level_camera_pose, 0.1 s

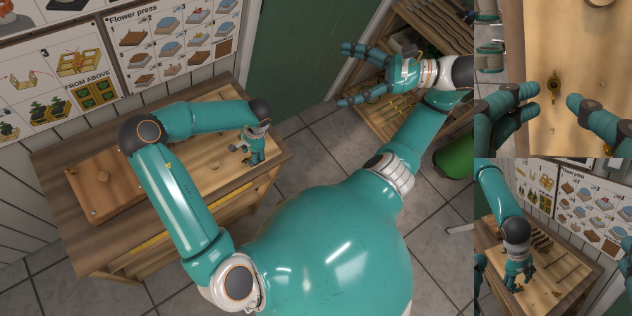R 304 502 472, -92 34 20, 15 -15 98, 126, tips 0 -75 146, 12 74 147, -12 74 147. L 123 839 423, 3 100 -1, -52 2 85, 25, tips 0 22 145, 12 -21 146, -12 -20 146. Base. Camera 892, 9 89 44, 99 -10 0
R576625368408534520515485598126t500500500i500500500m500500500 L531710356503600499448502585025t500500500i500500500m500500500 B500500500

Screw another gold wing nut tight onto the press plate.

L529714356504600497446504584024
